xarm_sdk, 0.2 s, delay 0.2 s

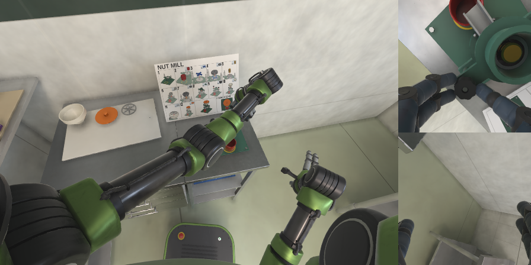R 388 -392 107, 69 -38 -62, 55 -30 78, 126, tips 0 -75 146, 12 74 147, -12 74 147. L 631 -161 132, -3 -6 -100, 50 87 -7, 23, tips 0 22 145, 12 -19 146, -12 -18 146. Base. Camera 103 3 778, 54 4 -84, 7 -100 0
right.set_servo_cartesian([387.8, -392.2, 106.7, 128.5, 0.1, 61.2])
right.set_gripper_position(850)
right.move_thumb(0.0, -74.9, 145.6)
right.move_index(11.5, 73.7, 146.7)
right.move_middle(-11.5, 73.7, 146.7)
left.set_servo_cartesian([631.1, -160.7, 132.2, -176.1, 0.1, 150.1])
left.set_gripper_position(156)
left.move_thumb(0.0, 22.0, 145.1)
left.move_index(11.5, -18.6, 146.4)
left.move_middle(-11.5, -17.7, 145.9)
base.move(0.0, 0.0, 0.0)

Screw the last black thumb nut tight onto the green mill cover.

right.set_servo_cartesian([387.7, -392.3, 106.7, 128.5, 0.0, 61.2])
right.move_thumb(0.0, -74.8, 145.6)
right.move_index(11.5, 73.6, 146.8)
right.move_middle(-11.5, 73.6, 146.8)
left.set_servo_cartesian([631.2, -159.8, 133.6, -176.6, -0.2, 167.1])
left.set_gripper_position(24)
left.move_thumb(0.0, 9.5, 140.2)
left.move_index(11.5, -8.3, 142.6)
left.move_middle(-11.5, -8.6, 143.1)
